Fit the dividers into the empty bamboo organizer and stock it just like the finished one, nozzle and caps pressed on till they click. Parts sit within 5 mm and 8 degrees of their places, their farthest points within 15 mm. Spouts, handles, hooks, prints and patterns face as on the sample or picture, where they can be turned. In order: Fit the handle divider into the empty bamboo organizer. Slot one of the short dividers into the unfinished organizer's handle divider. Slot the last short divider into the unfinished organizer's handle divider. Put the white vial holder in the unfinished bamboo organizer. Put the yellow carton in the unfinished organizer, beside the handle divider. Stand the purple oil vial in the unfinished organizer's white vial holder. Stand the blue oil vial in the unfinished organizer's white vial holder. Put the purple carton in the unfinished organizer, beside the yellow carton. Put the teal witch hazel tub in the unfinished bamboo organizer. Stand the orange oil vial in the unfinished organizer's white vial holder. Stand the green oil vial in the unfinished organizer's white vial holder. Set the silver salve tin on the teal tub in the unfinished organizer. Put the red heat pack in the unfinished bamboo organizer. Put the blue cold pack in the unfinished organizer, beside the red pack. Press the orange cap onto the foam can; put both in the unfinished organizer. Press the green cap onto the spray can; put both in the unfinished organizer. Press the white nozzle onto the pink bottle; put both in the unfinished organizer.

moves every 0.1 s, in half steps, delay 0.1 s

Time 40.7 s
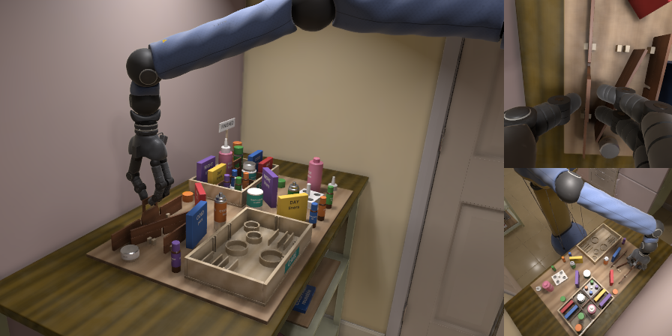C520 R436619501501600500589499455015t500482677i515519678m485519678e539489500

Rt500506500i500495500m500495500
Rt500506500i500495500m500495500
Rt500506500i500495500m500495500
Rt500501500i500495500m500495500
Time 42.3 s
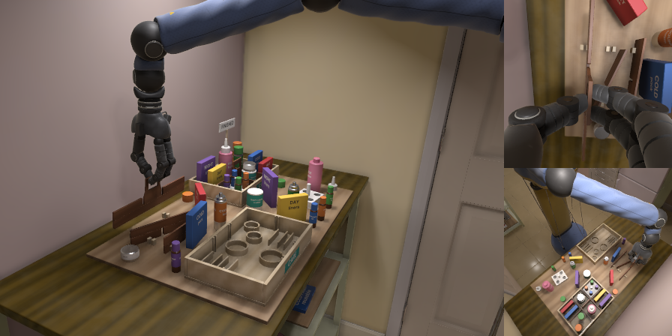C520 R440600500500600500589500455000t500491676i515511677m485511677e543477506

R578436460499500496500
R587454455
R591468451497500494500e543468539
R596478449
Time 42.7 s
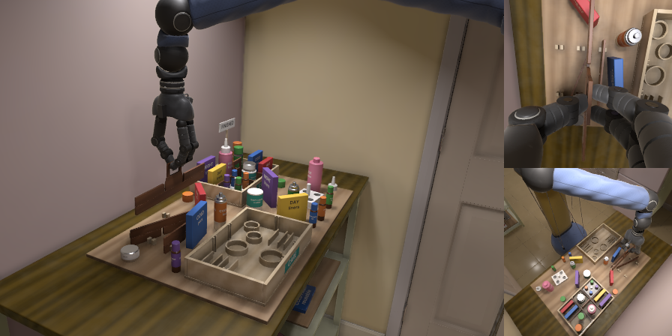C520 R460587490501600500590499455000t500491676i515511677m485511677e558462520

R597484448499500493500
R598488449
R598492449
R597496448497500494500e533496529
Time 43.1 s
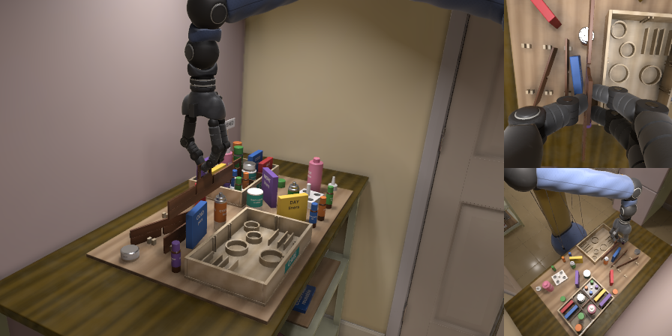C520 R479584481503600501589497455000t500491676i515511677m485511677e565459526

R597504448e528498523
R596518449500500494500
R590534452500500494500
R571554462
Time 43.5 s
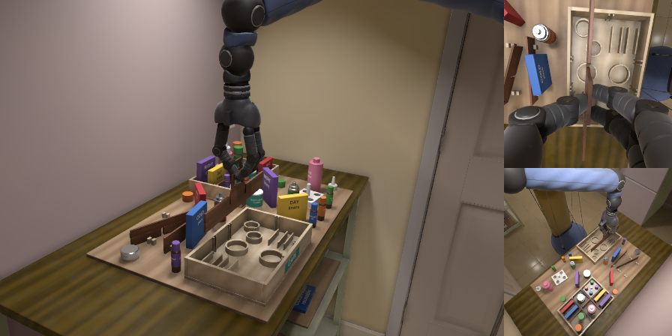C520 R502588469506600501589495456000t500491676i515511677m485511677e573460533

R550566474
R527558485497500497500e494540506
R511540492
R504518496
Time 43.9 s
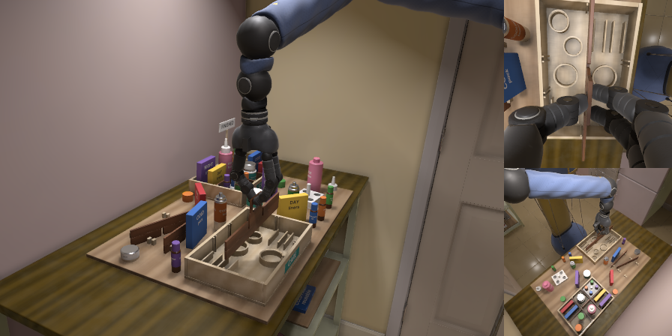C520 R509600466507600499589493456000t500491676i515511677m485511677e573467535

hold
hold
hold
R500500500
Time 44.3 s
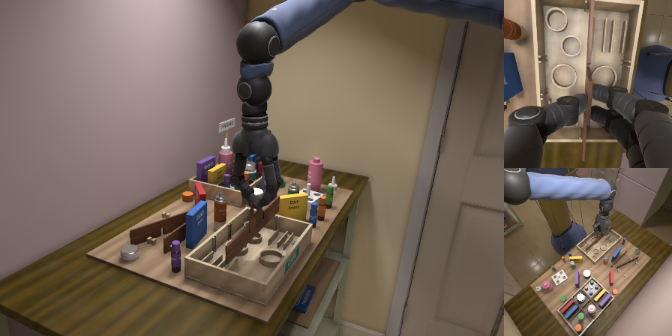C520 R509601466507600499589493456000t500491676i515511677m485511677e573468535

R500504503
R500506503
R501506499
R501506496
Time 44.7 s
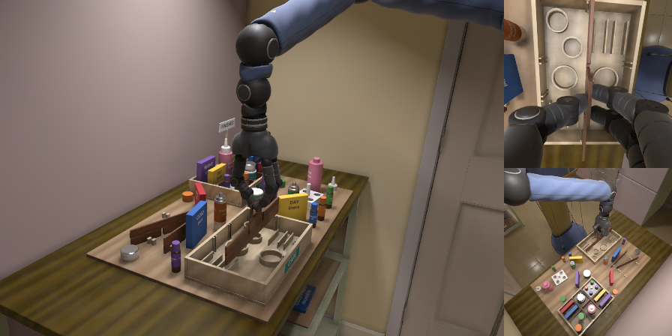C520 R509603467507600499589493455000t500491676i515511677m485511677e573469535

R501504496
R500504497
R500504497
R501502496
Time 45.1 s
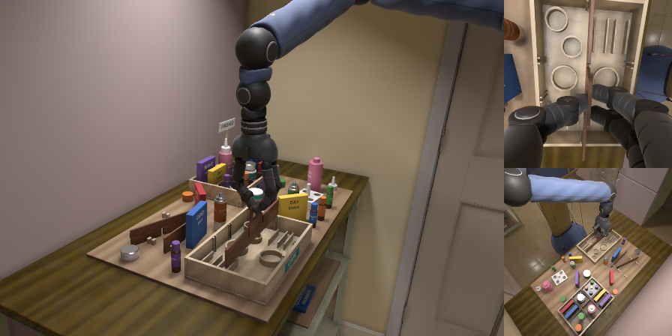C520 R509604467507600499589493456000t500491676i515511677m485511677e572470535

R501502496
R500504494
R500506497
R500506497
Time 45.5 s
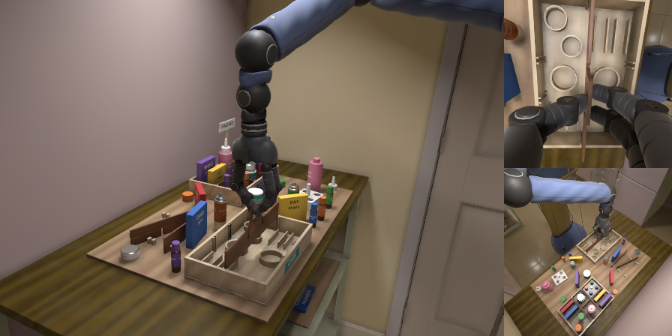C520 R509606467507600499589493456000t500491676i515511677m485511677e572471535

R501508496
R501506496
hold
hold
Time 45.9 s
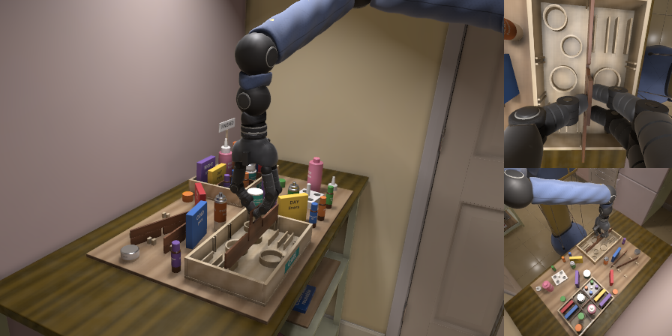C520 R509607467507600499589493456000t500491676i515511677m485511677e572472535

R503508497500500503500
R504518499499500504500
R503526497497500503500
R501530496
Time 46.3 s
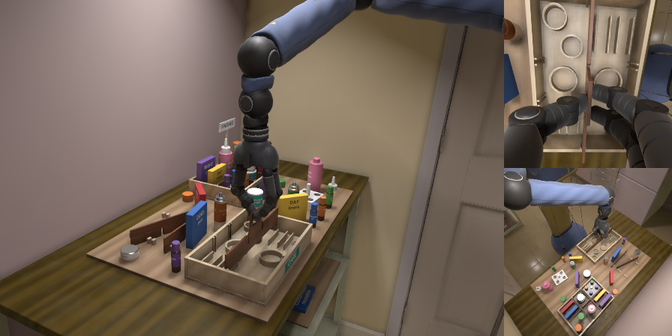C520 R509610467505600498589494456000t500491676i515511677m485511677e573475537

R501530496e494518500
R501526496
R500524494
R500522494
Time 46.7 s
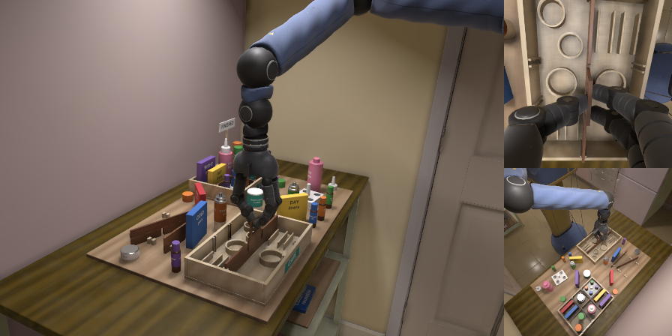C520 R509616467505600497589494456000t500491676i515511677m485511677e572478536

hold
R503504497
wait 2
Rt500526485i500479490m500479490
R503500497t500509496i500492497m500492497
Rt500499500i500501500m500501500
R501496496t500498500i500502500m500502500
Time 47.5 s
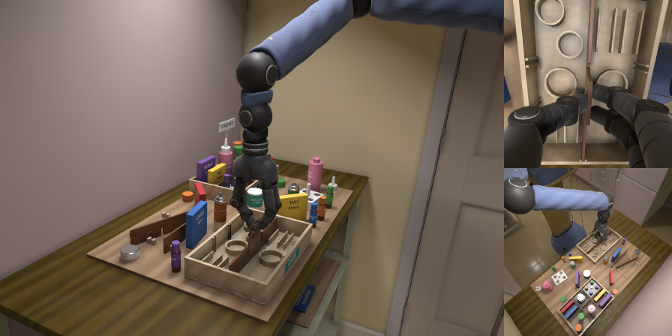C520 R509617467505600498589494456000t500490676i515512678m485512678e572478536

R501482496t500497500i500503500m500503500
R497466497t500497500i500504500m500504500
R473452504501504501500t500486500i500512500m500512500
R446450510501508501500t500487500i500510500m500510500
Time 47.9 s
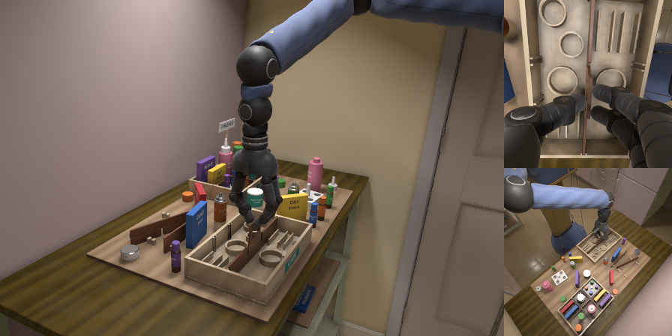C520 R506610468505600498589495455011t500484676i515517678m485517678e572475536

R419466517501512501500e472486474
R401484521501514501500e460496464
R395496524501516501500e454510461
R395498524503516503500e453516460
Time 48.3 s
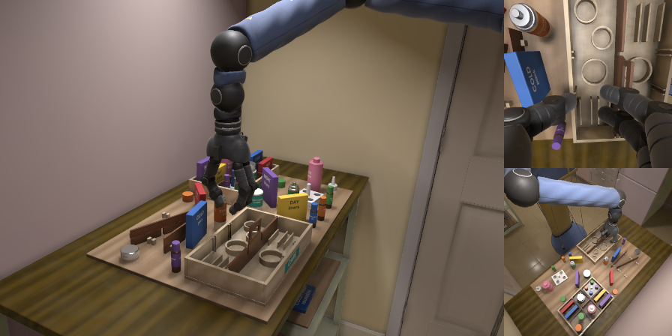C520 R486606472504600498584495446028t500474676i515525678m485525678e564473529

R398498524503514503500e451518455
R398498524503514503500e449520450
R396498522504514504500e446522444
R396502522503516506500e446526441
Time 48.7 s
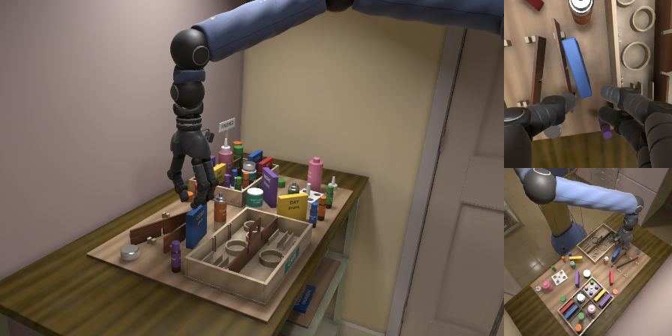C520 R463606478503600498577496437028t500474676i515525678m485525678e553476518

R399514522503516506500e445538437
R405528522504514504500e442544428
R426552516503510503500
R449566510503506503500
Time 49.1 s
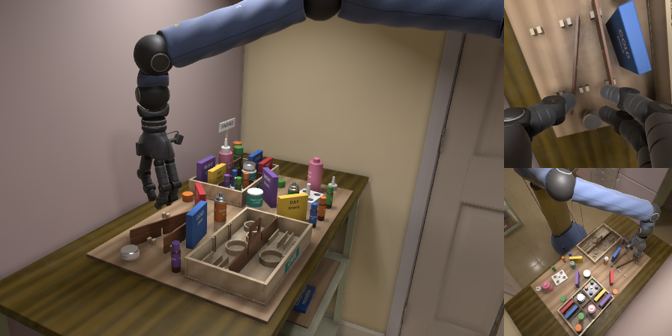C520 R444612483502600499571498429028t500474676i515525678m485525678e544482507

R474558505501504504500
R493540501
R503520500503500503500
hold
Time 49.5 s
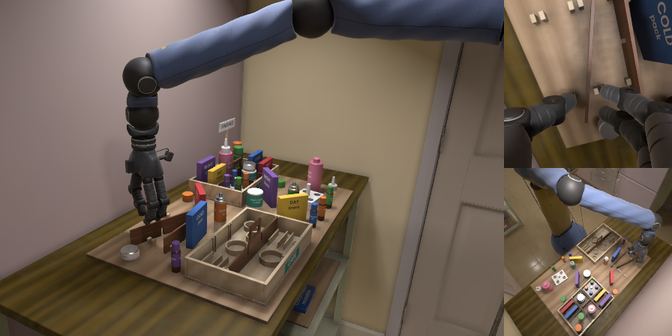C520 R439623484501600499569499428028t500474676i515525678m485525678e539492500

hold
hold
hold
hold
hold
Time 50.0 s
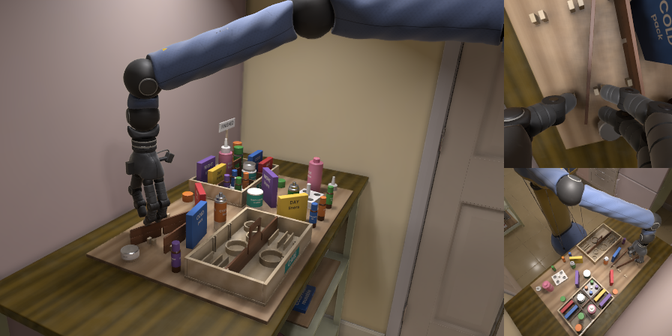C520 R439623484500600500569500428028t500474676i515525678m485525678e539492500

R501498499
R501498499
hold
R503498497
hold
R503506497t500504500i500496500m500496500
R503522497
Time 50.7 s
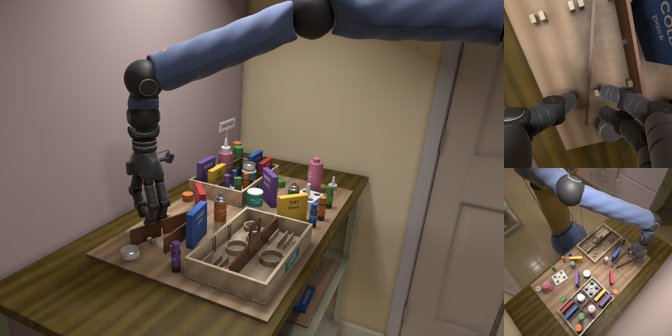C520 R439624484500600500569500428028t500474676i515525678m485525678e539493500

R503532497t500504500i500496500m500496500
R501532499t500504500i500496500m500496500
R501520499t500504500i500496500m500496500
Rt500504500i500496500m500496500
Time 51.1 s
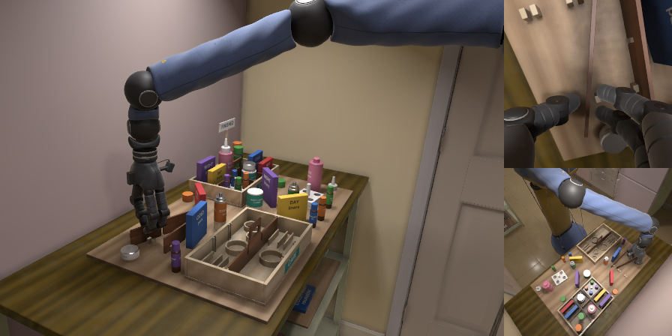C520 R439631484501600500569499428018t500479676i515520678m485520678e538497499

R501498496t500504500i500496500m500496500
Rt500504500i500496500m500496500
Rt500504500i500496500m500496500
Rt500504500i500496500m500496500
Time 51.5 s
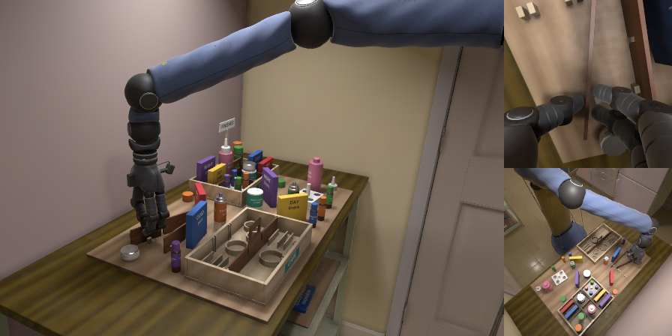C520 R439631484500600500569500428008t500484676i515515678m485515678e538498498

Rt500504500i500496500m500496500
Rt500504500i500496500m500496500
Rt500499500i500495500m500499500
Rt500512494i500491496m500491496
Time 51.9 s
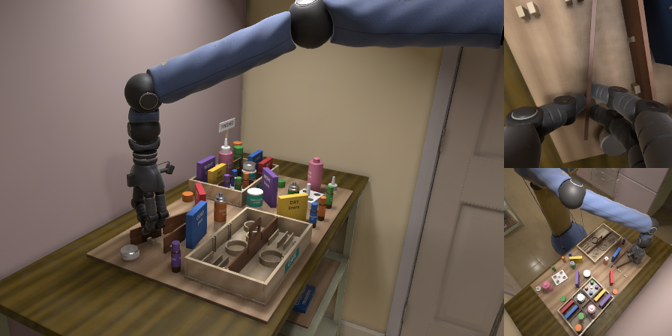C520 R439631484500600500569500428003t500487677i515512678m485512678e538498498

Rt500525486i500481490m500481490
Rt500535478i500474485m500473485
Ri500475486m500474486
Rt500533480
